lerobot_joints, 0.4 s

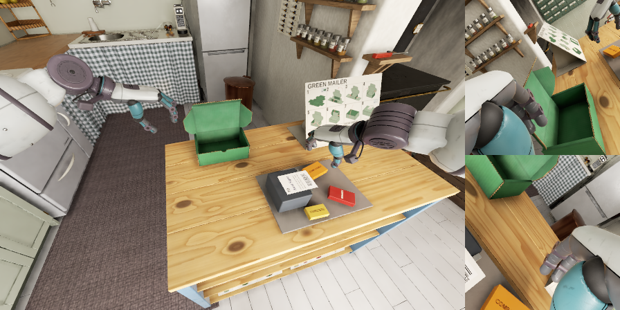R joints 98 91 -81 131 48 -53 32, 584 -442 123, 11 -26 -96, 96 29 3, 84, tips 21 6 154, 30 110 155, 6 110 155. L joints 101 49 -66 97 105 -56 -32, 770 108 223, 8 -24 -97, -31 92 -25, 56, tips 22 -20 153, 30 -97 155, 6 -96 154. Torso joints 418. Base. Head -13 45. Camera 222 -18 572, 69 -16 -71, -22 -97 0
{"right_j1.pos": 97.7, "right_j2.pos": 91.4, "right_j3.pos": -81.0, "right_j4.pos": 131.0, "right_j5.pos": 47.8, "right_j6.pos": -53.3, "right_j7.pos": 32.2, "right_grip.pos": 70, "right_thumb_x.pos": 21.5, "right_thumb_y.pos": 5.9, "right_thumb_z.pos": 153.6, "right_index_x.pos": 30.1, "right_index_y.pos": 110.2, "right_index_z.pos": 154.8, "right_middle_x.pos": 5.7, "right_middle_y.pos": 110.0, "right_middle_z.pos": 154.9, "left_j1.pos": 100.8, "left_j2.pos": 49.2, "left_j3.pos": -66.1, "left_j4.pos": 97.0, "left_j5.pos": 104.9, "left_j6.pos": -55.7, "left_j7.pos": -32.4, "left_grip.pos": 47, "left_thumb_x.pos": 21.6, "left_thumb_y.pos": -19.9, "left_thumb_z.pos": 153.0, "left_index_x.pos": 30.0, "left_index_y.pos": -96.6, "left_index_z.pos": 154.5, "left_middle_x.pos": 6.1, "left_middle_y.pos": -96.3, "left_middle_z.pos": 154.3, "t1.pos": 418.2, "forward.pos": 0.0, "left.pos": 0.0, "turn_left.pos": 0.0, "pan.pos": -12.9, "tilt.pos": 45.3}

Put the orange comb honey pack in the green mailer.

{"right_j1.pos": 91.7, "right_j2.pos": 88.5, "right_j3.pos": -84.2, "right_j4.pos": 128.6, "right_j5.pos": 37.3, "right_j6.pos": -49.0, "right_j7.pos": 39.1, "right_grip.pos": 63, "right_thumb_x.pos": 21.6, "right_thumb_y.pos": 8.0, "right_thumb_z.pos": 153.6, "right_index_x.pos": 30.1, "right_index_y.pos": 107.1, "right_index_z.pos": 154.8, "right_middle_x.pos": 5.7, "right_middle_y.pos": 107.4, "right_middle_z.pos": 154.9, "left_j1.pos": 100.8, "left_j2.pos": 49.2, "left_j3.pos": -66.0, "left_j4.pos": 97.2, "left_j5.pos": 104.9, "left_j6.pos": -55.7, "left_j7.pos": -32.3, "left_grip.pos": 47, "left_thumb_x.pos": 21.7, "left_thumb_y.pos": -19.2, "left_thumb_z.pos": 153.1, "left_index_x.pos": 29.2, "left_index_y.pos": -97.1, "left_index_z.pos": 154.5, "left_middle_x.pos": 6.0, "left_middle_y.pos": -96.9, "left_middle_z.pos": 154.3, "t1.pos": 418.2, "forward.pos": -0.1, "left.pos": 0.0, "turn_left.pos": 0.0, "pan.pos": -12.9, "tilt.pos": 45.3}
